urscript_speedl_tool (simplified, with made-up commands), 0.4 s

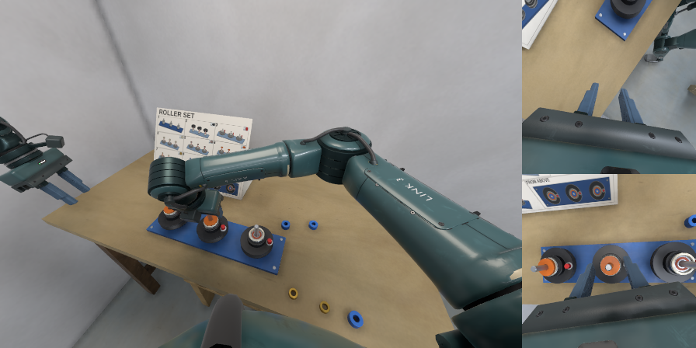R -144 378 314, 5 91 41, 99 1 -14, 51. L -514 343 349, 34 94 2, 7 0 -100, 38. Base. Camera 490, 0 61 79, 100 0 0

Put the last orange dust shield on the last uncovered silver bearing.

right: speedl(in_tool([0.091, 0.087, -0.033, 0.00, 0.00, 0.00]), a=5)
right: rq_move(127)
left: speedl(in_tool([0.000, 0.000, 0.000, 0.00, 0.00, 0.00]), a=5)
left: rq_move(168)
set_base([0.000, 0.000, 0.000])
